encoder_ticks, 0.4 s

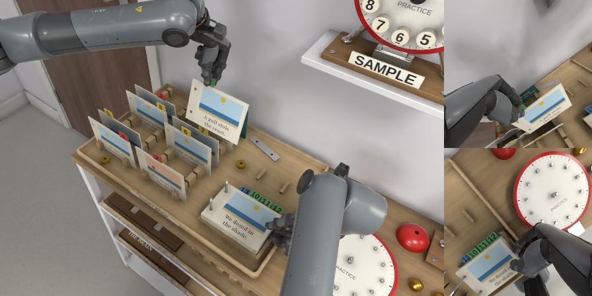R joints 38 42 -30 79 75 -93 98, 593 -204 71, -28 81 -52, 16 -49 -85, 14, tips 16 32 124, 25 62 125, 6 61 124, -13 40 66. L joints 73 36 -55 79 56 -88 58, 695 85 257, -21 -2 -98, -97 -12 21, 0, tips 17 -40 123, 24 -53 125, 6 -53 124, -13 -42 57. Torso joints 638. Base. Camera 252 -340 727, 50 43 -75, 67 -74 2
2478,2525,1705,2944,2902,984,3159,14,16,32,124,25,62,125,6,61,124,-13,40,66,2876,2460,1423,2945,2688,1049,2710,0,17,-40,123,24,-53,125,6,-53,124,-13,-42,57,638,0,0,2048

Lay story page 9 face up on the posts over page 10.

2434,2577,1763,3039,2933,1042,3115,18,16,30,124,25,64,125,6,64,125,-13,40,67,2914,2385,1428,2885,2811,947,2729,0,22,-71,107,22,-35,116,6,-38,115,-13,-41,58,638,0,0,2048
